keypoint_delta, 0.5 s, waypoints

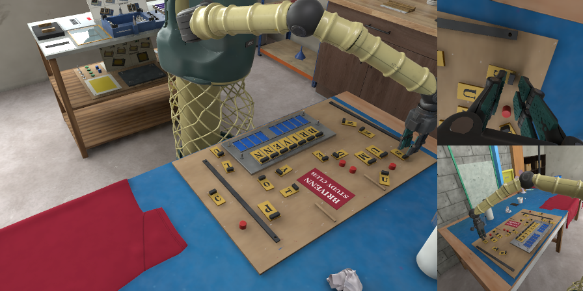R 690 777 934, -1 100 1, 47 1 -88, 24. Base. Camera 845, 0 64 77, 100 0 0

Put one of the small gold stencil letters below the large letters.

R504534503500501498502501499 B500500500
